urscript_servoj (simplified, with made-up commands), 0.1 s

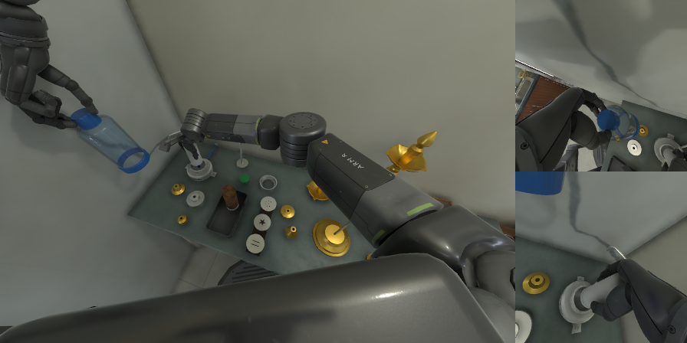R joints 78 -10 -96 51 -117 47 -147, 553 185 127, 0 0 -100, 78 62 0, 38, tips 14 21 124, 21 73 125, 4 76 125, -13 69 122, -28 81 109. L joints 136 44 -124 92 108 -111 149, 434 329 414, 9 -20 -97, 39 -89 22, 34, tips 14 -21 124, 24 -72 126, 6 -69 125, -10 -43 56, -22 -42 50. Torso joints 387. Base. Head -8 55. Camera 65 -8 649, 57 -9 -82, -15 -99 0
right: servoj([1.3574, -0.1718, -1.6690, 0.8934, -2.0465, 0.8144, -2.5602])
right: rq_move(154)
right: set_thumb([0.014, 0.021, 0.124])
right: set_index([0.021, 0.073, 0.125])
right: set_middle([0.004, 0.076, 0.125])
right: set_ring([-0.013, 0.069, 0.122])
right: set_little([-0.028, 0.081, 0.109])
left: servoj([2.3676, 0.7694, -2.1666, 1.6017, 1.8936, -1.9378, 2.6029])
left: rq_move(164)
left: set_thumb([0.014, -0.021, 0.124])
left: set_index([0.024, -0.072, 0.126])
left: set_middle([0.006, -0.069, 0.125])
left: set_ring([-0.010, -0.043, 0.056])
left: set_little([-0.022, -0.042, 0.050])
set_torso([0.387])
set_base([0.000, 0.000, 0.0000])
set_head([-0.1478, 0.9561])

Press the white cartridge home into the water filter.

right: servoj([1.3319, -0.1837, -1.6831, 0.8690, -2.0602, 0.7904, -2.5578])
right: rq_move(194)
right: set_thumb([0.016, 0.058, 0.111])
right: set_index([0.020, 0.051, 0.119])
right: set_middle([0.005, 0.061, 0.120])
right: set_ring([-0.012, 0.065, 0.121])
left: rq_move(203)
left: set_thumb([0.016, -0.036, 0.121])
left: set_index([0.022, -0.059, 0.123])
left: set_middle([0.006, -0.067, 0.124])
left: set_ring([-0.010, -0.043, 0.055])
set_head([-0.1460, 0.9554])
